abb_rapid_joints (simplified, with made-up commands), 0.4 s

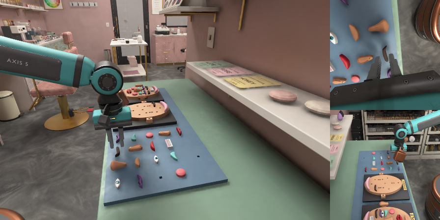R joints -13 5 103 0 71 -87, 680 142 51, 0 0 -100, -98 -18 0, 21. Camera 802 -376 418, 7 90 -43, 100 -8 -1
MoveAbsJ [-13.0,5.0,103.5,-0.1,71.1,-87.4], v10, fine, tool0;
g_MoveTo 21.4;

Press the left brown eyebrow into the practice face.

MoveAbsJ [-13.0,5.7,105.2,-0.1,68.8,-87.3], v60, fine, tool0;
